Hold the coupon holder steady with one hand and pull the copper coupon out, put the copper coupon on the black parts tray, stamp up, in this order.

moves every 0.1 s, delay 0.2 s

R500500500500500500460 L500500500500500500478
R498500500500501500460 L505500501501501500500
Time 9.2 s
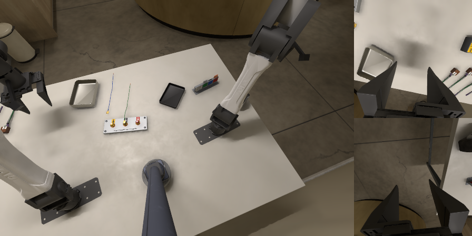C563 R602629385502600501411502455075 L372630327501600499411500455075

R495500500500502501460 L512500503502503500500
R489501498500504503500 L525500505504507499500
R483502497500505504500 L539499510507510499500
R478501496501507504500 L550499512509513498500
R476500496501508505500 L555500513509514498500
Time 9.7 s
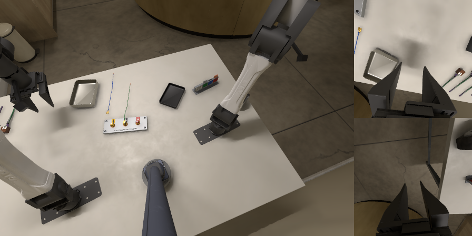C563 R599630385499600501409500460033 L381631330502600504407503462053

R476499496501509505500 L557501512509514498500
R477500496501508505500 L557501513509514498500
R476500496501508505500 L556500512509515498500
R475501496501509505500 L559499513510515498500
R476501496501509505500 L560499513510515498500
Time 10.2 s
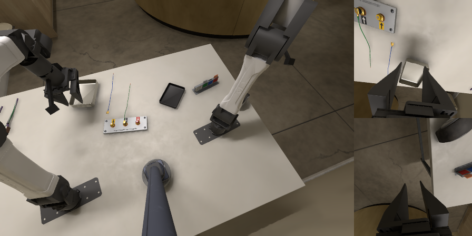C563 R589630383492600502404493471033 L405632336507598516402510484053

R477501496501508505500 L558498512510515498500
R477501497501508505500 L556498512509515498500
R476501497501508505500 L555498513509515498500
R476501497501509505500 L557499515509515497500
R476501496501509505500 L561501515509515497500
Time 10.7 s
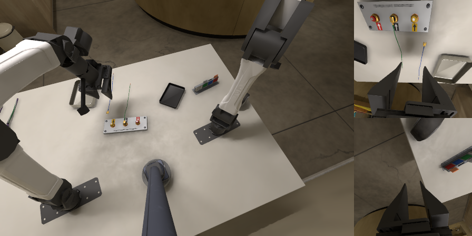C563 R578631381484599505402485485033 L433631343516594529402513512053

R477501497501509505500 L561502515509515498500
R477501497502508505500 L560501514509515498500
R477501497502508505500 L558500515510515498500
R476501496501508505500 L558501515510515498500
R476501496501509505500 L558504515509515498500
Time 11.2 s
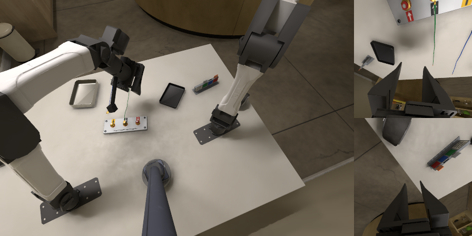C563 R567632380477597509403477500033 L462631350528588538408512538053

R476501497501509505500 L558507514509515498500
R476501497501509505500 L557510513509515499500
R476502498501508505500 L557512513509516499500
R477502497501508505500 L557512513509515499500
R478501497501508505500 L554513513509514498500
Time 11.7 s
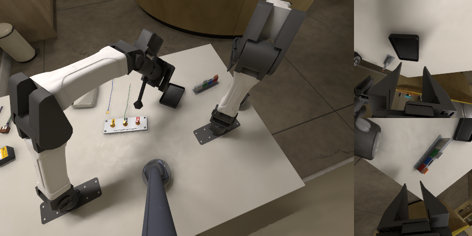C563 R555633378470595514406469514033 L490634357540581543421507561053

R481500497501507504500 L545511510507512498500
R486500498501505503500 L533509507505509499500
R492500499 L520506503503505500500
R495500500501501501500 L511504501501503500500
hold
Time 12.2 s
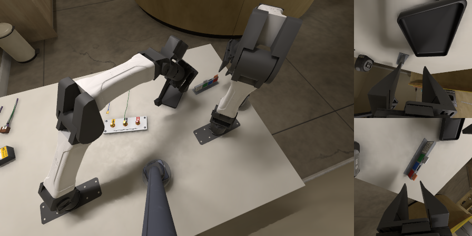C563 R547634377466592518410462524033 L510638363550574544434500575053

R499500500
R499500500501500500493 L502503498500501501488
R498500501499502500500 L506504500500503500500
R499501502497505499500 L512507502501505498500
R499502503494508499500 L521510505502509496500
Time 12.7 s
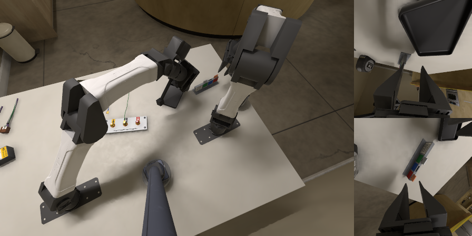C563 R546634376466592518411462525026 L513639363552574543436500577041

R499503504492512498500 L528512507502512495496
R498504505490515497500 L531513509502511495500
R498504505489515497500 L527515508501508497493
R498504505489515497500 L519514506
R498504505488515497500 L512513504500502500491
